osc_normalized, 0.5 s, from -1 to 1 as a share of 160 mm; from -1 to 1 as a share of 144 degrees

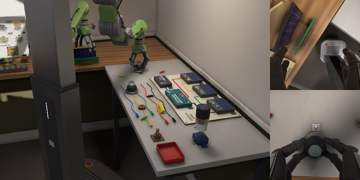R 522 28 38, 0 0 -100, -90 44 0, 40, tips 19 -28 146, 18 28 146, -18 28 146, -18 -28 146. L 325 325 137, 0 0 -100, 0 -100 0, 126, tips 18 74 147, 18 -74 147, -18 -74 147, -18 74 147. Base. Camera -890 -1333 807, 64 63 -43, 70 -71 0

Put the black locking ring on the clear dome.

[0.000, 0.001, 0.004, 0.001, -0.004, -0.430, 0.60, 0.000, 0.000, 0.000, 0.000, 0.000, 0.000, 0.000, 0.000, 0.000, 0.000, 0.000, 0.000, 0.000, 0.000, 0.000, 0.000, 0.000, 0.000, -1.00, 0.000, 0.000, 0.000, 0.000, 0.000, 0.000, 0.000, 0.000, 0.000, 0.000, 0.000, 0.000, 0.000, 0.000, 0.000]
